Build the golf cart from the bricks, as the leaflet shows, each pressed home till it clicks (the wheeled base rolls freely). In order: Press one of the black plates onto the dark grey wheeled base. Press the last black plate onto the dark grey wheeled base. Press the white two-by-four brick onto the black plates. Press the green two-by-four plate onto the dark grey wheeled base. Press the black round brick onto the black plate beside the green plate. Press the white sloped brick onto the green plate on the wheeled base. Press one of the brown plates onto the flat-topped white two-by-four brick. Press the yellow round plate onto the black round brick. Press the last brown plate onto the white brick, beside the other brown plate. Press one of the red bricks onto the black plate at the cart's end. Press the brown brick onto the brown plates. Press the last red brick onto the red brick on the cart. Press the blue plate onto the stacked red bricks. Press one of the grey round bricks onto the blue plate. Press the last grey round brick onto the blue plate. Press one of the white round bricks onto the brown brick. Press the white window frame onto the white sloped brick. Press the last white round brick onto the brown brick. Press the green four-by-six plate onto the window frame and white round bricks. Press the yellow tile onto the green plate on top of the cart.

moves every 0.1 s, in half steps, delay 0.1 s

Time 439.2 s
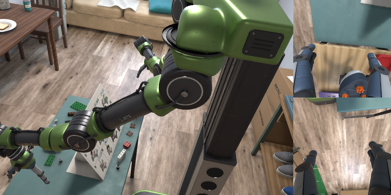C540 R527742584500600500401500517126t500425646i512574647m488574647e540679507 L403742394500600500599500483126t500575645i512426647m488426647e465655383

R501498498 L503498497
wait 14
L503498499
hold
hold
R502496501502500501500t500501500i500499500m500499500 L498498499501498503500t500499500i500501500m500501500
R497484518509496504500t500509500i500491500m500491500 L478494507504492512500t500491500i500509500m500509500
R490466537517488506500t500512500i500488500m500488500 L454488515507484526500t500488500i500512500m500512500
R488432553523476507500t500511500i500489500m500489500 L417482526511478545500t500489500i500511500m500511500
R489400558522464504500t500510499i500490499m500490499 L392474536515470557500t500489500i500511500m500511500
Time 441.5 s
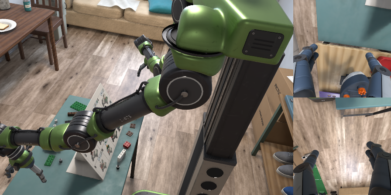C540 R527740587499600504401498514116t500433646i512566647m488566647e540679507 L399742395494600501599506487117t500568646i512434647m488434647e466656382

R493370553517450500500t500511500i500489500m500489500 L398444549523446552500t500489500i500511500m500511500
R493354540508440495500t500511500i500489500m500489500 L422412560531422535500t500489500i500511500m500511500
R491346518501432492500t500512500i500488500m500488500 L454388564538400512500t500489500i500511500m500511500
R482352491497426490500t500511497i500489496m500489496 L481380561539392493500t500489498i500511497m500511497
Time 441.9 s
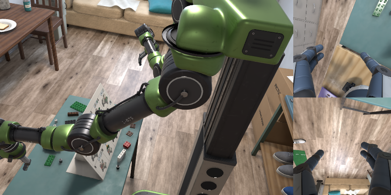C540 R524721597495599513401497487090t500446646i512553647m488553647e540678507 L382733403465593506593534517090t500554646i512447647m488447647e469659382

R464380448495420490500t500511493i500489492m500489492 L507380550537388476500t500489494i500511493m500511493
R447416407493416489500t500512487i500487486m500487486 L524384537531388463500t500488488i500512487m500512487
R436456375491416490500t500512486i500488487m500488487 L539392521522394453500t500488485i500512486m500512486
R434482359489418489500t500511490i500489491m500489491 L550400508515402450500t500489489i500511490m500511490
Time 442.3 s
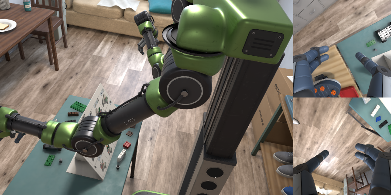C540 R519699591496600509417501445060t500460639i512537639m488537639e539679504 L381713413471596503563517576062t500540640i512462640m488462640e471661382

R431496354488422491500t500511495i500490496m500490496 L555420497508420456500t500489494i500511495m500511495
R430502356489426494500t500510499i500490499m500490499 L553442490502438467500t500490498i500510499m500510499
R432502363493434497500t500512500i500488500m500488500 L538468491501462479500t500491500
R435502373496442499500t500503498i500498499m500498499 L522484493t500494498i500504499m500504499
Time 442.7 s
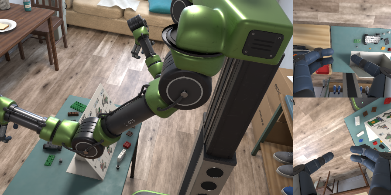C540 R507697568499600502451502413034t500474630i512524631m488524631e543682489 L389699413496600500519501598035t500527630i512475631m488475631e472661381

R444502393497456501500t500510495i500493497m500493497 Lt500497500i500503500m500503500
R459502416497468501500t500502499i500499499m500499499 Lt500495498i500504499m500504499
R477502448t500509497i500493498m500493498 Lt500489494i500509496m500509496
R490502475t500499503i500499502m500499502 Lt500498499i500502499m500502499
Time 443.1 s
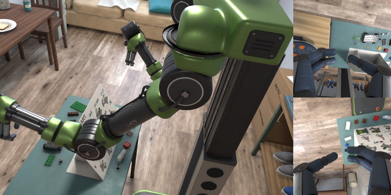C540 R497697549500600501478501402017t500483627i512517629m488517629e549683481 L392697412500600500511500599024t500521629i512480630m488480630e473662381

Rt500503499i500497500m500497500 Lt500493497i500506498m500506498
Rt500509495i500492497m500492497 Lt500505504i500497503m500497503
Rt500499502i500500501m500500501
hold
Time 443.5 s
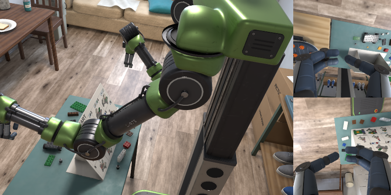C540 R495697546500600500481500402010t500487626i512514629m488514629e550683480 L392697413500600500512500599012t500514626i512485628m488485628e473662381

hold
hold
R503498497t500499500 L503498497
Ri500501500m500501500
hold
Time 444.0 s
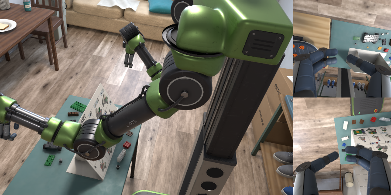C540 R495697546500600500481500402014t500484630i512515631m488515631e550683480 L392697412500600500512500599020t500519629i512482631m488482631e473662381

hold
hold
B498499502
B496497506
R503498499 B492494510
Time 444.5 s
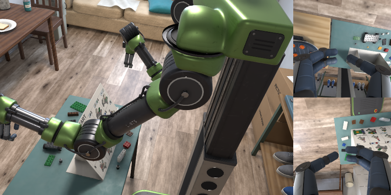C540 R495697545500600500482500402015t500483629i512516631m488516631e551683480 L392697412500600500511500599020t500519629i512482631m488482631e473662381

B489492515
B485490519
B482487523
B479485527
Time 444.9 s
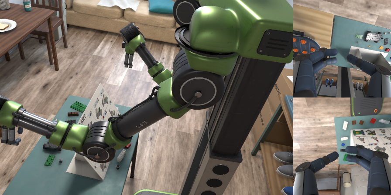C540 R495697545500600500486500401015t500483629i512516631m488516631e553683482 L399697406500600500506500600020t500519629i512482631m488482631e480662379

B477482532
B474480535
B471478539
B468476543
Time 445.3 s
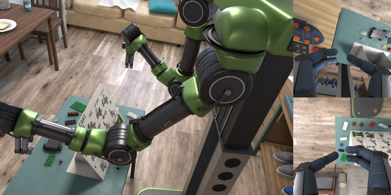C540 R495697544500600500496500400015t500483629i512516631m488516631e559683487 L413697397500600500497500600020t500519629i512482631m488482631e495662378

B466474547
B463472550
B460470554
B458467557
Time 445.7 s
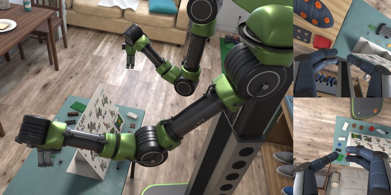C540 R495697543500600500510500401015t500483629i512516631m488516631e566683495 L435697385500600501482499598020t500519629i512482631m488482631e518662379

B456465560
L502498505498500499500 B454464563
B452462566
B450461568
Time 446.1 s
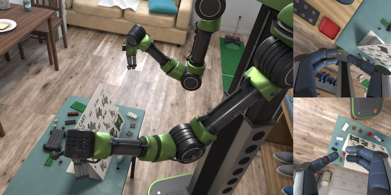C540 R495697541500600500526500403015t500483629i512516631m488516631e574683507 L461697376500600500467500594020t500519629i512482631m488482631e547662384

B449459571
B448458573
B446456575
B444456576
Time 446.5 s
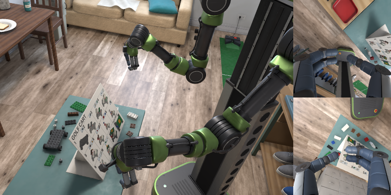C540 R496697539500600500548500412015t500483629i512516631m488516631e579683522 L502697371500600500445500584020t500519629i512482631m488482631e580662397

B443454578
B443453579
L501498503 B442453580
B442453581
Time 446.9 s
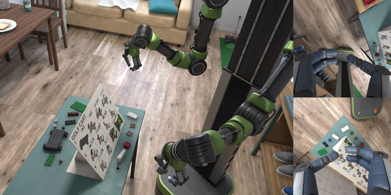C540 R497697538500600500567500426015t500483629i512516631m488516631e582683541 L542697376500600500427500569020t500519629i512482631m488482631e611662419

B441452582
B441451583
B440451583
B440452583
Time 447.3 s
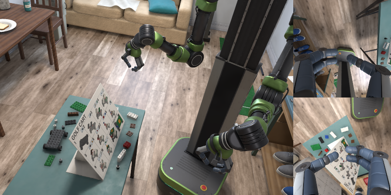C540 R498697536500600500584500445015t500483629i512516631m488516631e580683560 L582697390500600500413500549020t500519629i512482631m488482631e639662449

B441452582
B442452582
B442452581
B442453580
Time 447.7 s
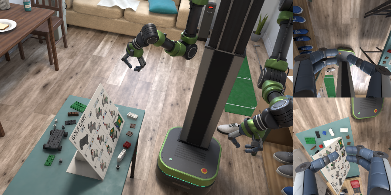C540 R500697535500600500594500467015t500483629i512516631m488516631e574683578 L617697414500600500403500526020t500519629i512482631m488482631e658662485

B443454579
B444455578
B445456576
B446457574
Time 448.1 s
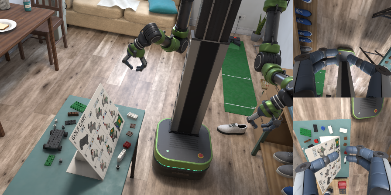C540 R502697535500600500599500488015t500483629i512516631m488516631e563683594 L641697440500600500400500505020t500519629i512482631m488482631e667662523

B447458572
B449459570
R497500501 B451461568
B453463565
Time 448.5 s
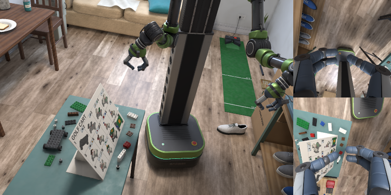C540 R503697535500600500600500509015t500483629i512516631m488516631e551683606 L660697473500600500401500483020t500519629i512482631m488482631e667662559

B455464562
B457466559
B459468556
B461470553
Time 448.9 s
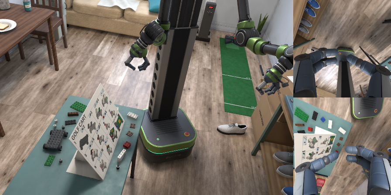C540 R505697535500600500596500528015t500483629i512516631m488516631e538683613 L671697503500600500406500465020t500519629i512482631m488482631e661662589

B463472550
B466475546
B469477542
B472479538
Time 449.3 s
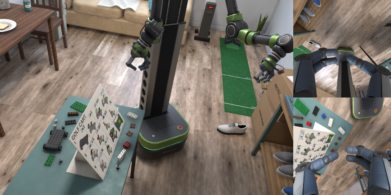C540 R506697535500600500591500542015t500483629i512516631m488516631e527683618 L674697529500600500413500451020t500519629i512482631m488482631e653662613

B474481534
B477483530
B480485526
B484488522
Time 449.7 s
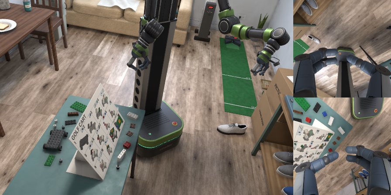C540 R507697535500600500585500552015t500483629i512516631m488516631e519683620 L675697549500600500419500442020t500519629i512482631m488482631e644662628

B487490518
B490493514
B493495510
B496498505
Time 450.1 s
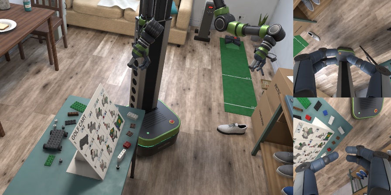C540 R507697535500600500583500556015t500483629i512516631m488516631e515683621 L674697557500600500422500438020t500519629i512482631m488482631e639662636

hold
hold
hold
hold
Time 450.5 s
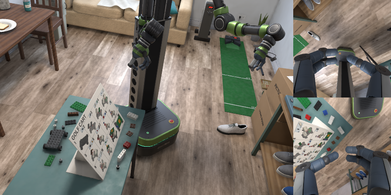C540 R507697536500600500582500557015t500483629i512516631m488516631e514683621 L675697558500600500422500437020t500519629i512482631m488482631e639662637

hold
hold
B496497502
B490492505
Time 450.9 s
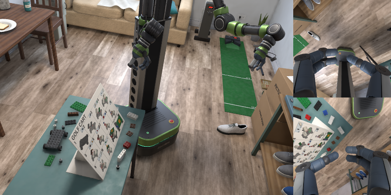C540 R507697536500600500582500557015t500483629i512516631m488516631e514683621 L674697559500600500422500437020t500519629i512482631m488482631e639662637

B483486508
B476480511
B469474514
B463469516
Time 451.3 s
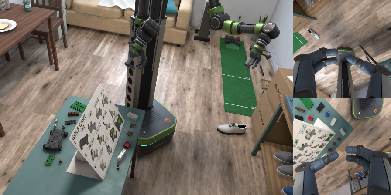C540 R502697537500600500581500559015t500483629i512516631m488516631e507683623 L668697565500600500424500435020t500519629i512482631m488482631e631662642

B458465519
B454461521
B451459523
B449457524
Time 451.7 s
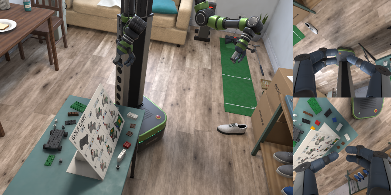C540 R487697540500600500578500563015t500483629i512516631m488516631e487683626 L652697576500600500427500431020t500519629i512482631m488482631e610662652

B448455525
B447454525
B447455524
B448457523
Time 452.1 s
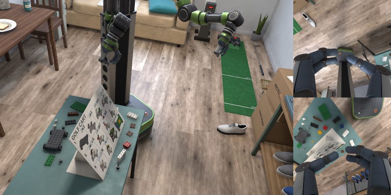C540 R466697543500600500572500569015t500483629i512516631m488516631e462683628 L627697592500600500433500426020t500519629i512482631m488482631e582662663

B451459523
B454461521
B459465519
B464470517
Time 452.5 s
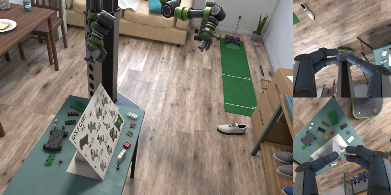C540 R447697544500600500567500574015t500483629i512516631m488516631e438683628 L605697603500600500438500421020t500519629i512482631m488482631e556662671

B470475514
B475479511
B482485508
B489492505
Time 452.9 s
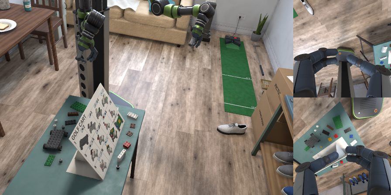C540 R437697543500600500564500577015t500483629i512516631m488516631e422683628 L592697609500600500441500419020t500519629i512482631m488482631e538662676

hold
hold
hold
hold
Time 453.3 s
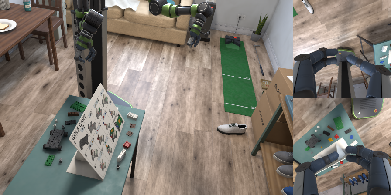C540 R436697544500600500564500577015t500483629i512516631m488516631e419683628 L591697611500600500442500419020t500519629i512482631m488482631e535662677

hold
hold
hold
hold
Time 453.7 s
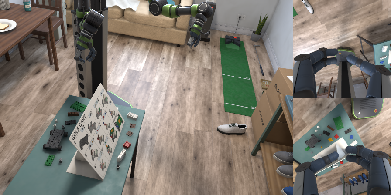C540 R436697544500600500564500577015t500483629i512516631m488516631e419683628 L591697611500600500442500419020t500519629i512482631m488482631e535662677

hold
hold
R499502502 L499502502
R497510503e501512498 L497510503e501512498
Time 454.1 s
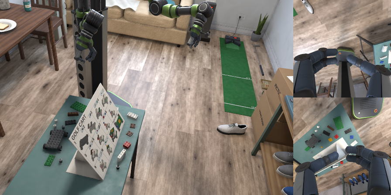C540 R436697544500600500564500577015t500483629i512516631m488516631e419683628 L591697611500600500442500419020t500519629i512482631m488482631e535662677

R497524503e501526498 L497522503e501524498
R497538503e501542496 L497538503e503540499
R499550502e501550498 L499550502e503548499
R499560502e499554502 L499562502e500552500
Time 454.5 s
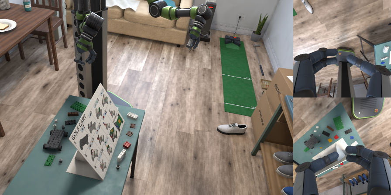C540 R435702544500600500564500577015t500483629i512516631m488516631e419686628 L590702611500600500442500419020t500519629i512482631m488482631e535666677

R499562502e499554502 L499562502e500552500
R499560502e499552502 L499560502e500552500
R499552502e501552498 L497552501e501550498
R499550502e501552498 L497550503e503550499
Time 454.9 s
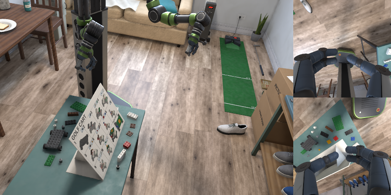C540 R436713544500600500564500577015t500483629i512516631m488516631e419696629 L591713611500600500442500419020t500519629i512482631m488482631e534675677

R499552502e501552498 L497550501e503550499
R497550501e501552498 L499550502e503550499
R497550501e501552498 L499550502e503550499
R497550501e501552498 L499550502e503550499
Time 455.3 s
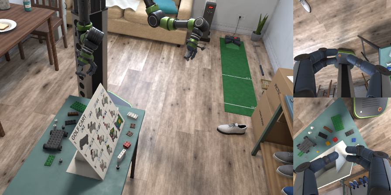C540 R436721544500600500564500577015t500483629i512516631m488516631e419704629 L590722611500600500442500419020t500519629i512482631m488482631e534684677

R499552502e501552498 L499552502e503550499
R499552504e501552498 L499552502e503550499
R499550502e501552498 L499550502e503550499
R499548502e501552496 L499546502e503550499
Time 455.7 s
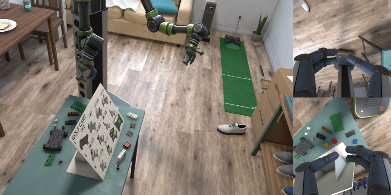C540 R436731544500600500564500577015t500483629i512516631m488516631e419713629 L590731611500600500442500419020t500519629i512482631m488482631e534693677

R499550502e501552498 L499548502e501550498
R499550502e501552498 L497550501e501550498
R499550502e501552498 L497550503e501550498
R499544502e501552496 L497546503e503550499
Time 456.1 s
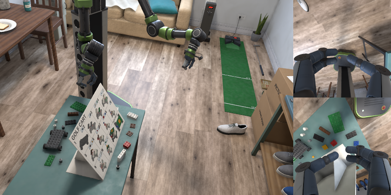C540 R436739544500600500564500577015t500483629i512516631m488516631e419722629 L590739611500600500442500419020t500519629i512482631m488482631e534702677

R497536501e504552491 L499536502e503548497
R497524501e503538493 L499524502e503534497
hold
hold
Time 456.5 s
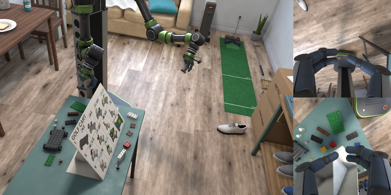C540 R436745544500600500564500577015t500483629i512516631m488516631e419731628 L590745611500600500442500419020t500519629i512482631m488482631e535710677

hold
R513520511500508500500
R529544520500518500500
R546582530498534499500
R552610539498548499500
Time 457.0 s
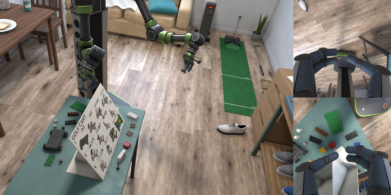C540 R437748545500600500567500574015t500483629i512516631m488516631e419731629 L590746611500600500442500419020t500519629i512482631m488482631e535711677

R539628543498552499500
R521630540502548501500
R504614529502534501500
R498588516
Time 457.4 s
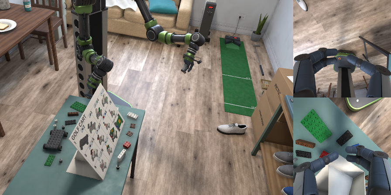C540 R445768551500600499585501553015t500483629i512516631m488516631e416731633 L590746611500600500442500419020t500519629i512482631m488482631e535711677

R497556507
R499530504501502498500
R499512502
R499504502
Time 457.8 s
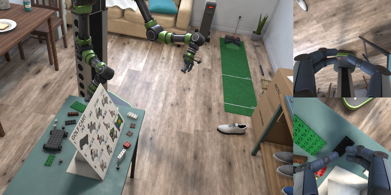C540 R445781553500600500589500546015t500483629i512516631m488516631e415731635 L590746611500600500442500419020t500519629i512482631m488482631e535711677

hold
hold
hold
R497508501
R496516500
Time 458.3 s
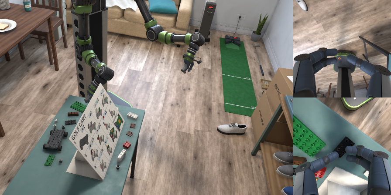C540 R445781553500600500589500545015t500483629i512516631m488516631e415731635 L590746611500600500442500419020t500519629i512482631m488482631e535711677

R496522500
R496522500
R497518501
R499514502
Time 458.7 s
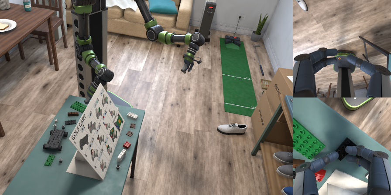C540 R444785553500600500589500545015t500483629i512516631m488516631e415731635 L590746611500600500442500419020t500519629i512482631m488482631e535711677

R499508502
hold
hold
Ri500496500m500496500
Rm500495500
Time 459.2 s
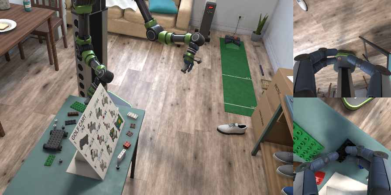C540 R444786553500600500589500545015t500484629i512515630m488516631e415731635 L590746611500600500442500419020t500519629i512482631m488482631e535711677

Ri500496501m500495500
Ri500501500m500500499
Rt500503499i500500499m500499499
Rt500504498i500499499m500499498
Rm500498499
hold
Rt500503499i500498499m500497499
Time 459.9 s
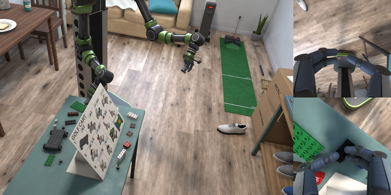C540 R444786553500600500589500545011t500485628i512513630m488513631e415731635 L590746611500600500442500419020t500519629i512482631m488482631e535711677

Ri500497499
hold
Rt500504498m500496498
hold
R501488498498500499500
R502464494494504498500
R514444473481514488500
R532434439461530472500
R533430412447548459500
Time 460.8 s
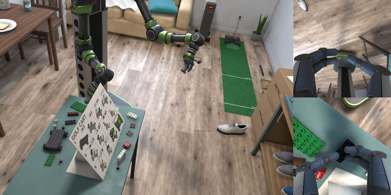C540 R445782552502600496590500543011t500485628i512513630m488513631e415731635 L590746611500600500442500419020t500519629i512482631m488482631e535711677

R519422400444566451500
R492424403448580444500
R470434405454590442500
R453450409461594438500
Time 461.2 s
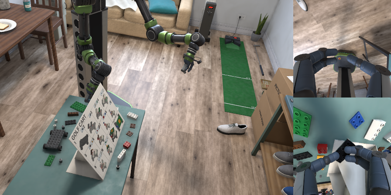C540 R450771537518593467598487518011t500485628i512513630m488513630e416731634 L590746611500600500442500419020t500519629i512482631m488482631e535711677

R447462414467596434500
R444474421475596431500
R448484429483594427500
R452490435490592426500
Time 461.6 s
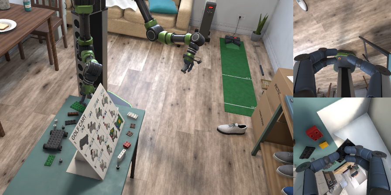C540 R441762519521571433578446468011t500485628i512513630m488513630e418731631 L590746611500600500442500419020t500519629i512482631m488482631e535711677

R461494440497590422500
R470498444504588420500
R478498445508588417500
R484498445512586417500
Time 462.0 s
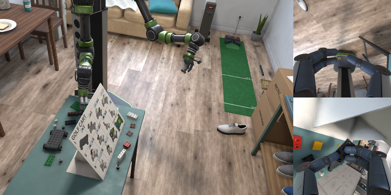C540 R434760508511561421521421442011t500485628i512513630m488513630e420731625 L590746611500600500442500419020t500519629i512482631m488482631e535711677

R490498447519584417500i500496498
R492502452526584420500
R493506463533584423500
R490512475542586428500
